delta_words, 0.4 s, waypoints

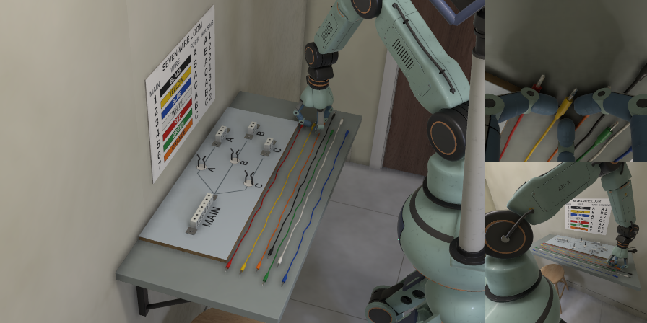R 236 1252 1804, 0 100 -1, 94 0 -34, 19, tips 0 -18 132, 15 9 133, -15 9 133. Base. Camera 1254, 1 61 79, 100 -2 0

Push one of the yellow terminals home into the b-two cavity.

R down 1 tipaway 0 close 13t500507501i494496500m506496500
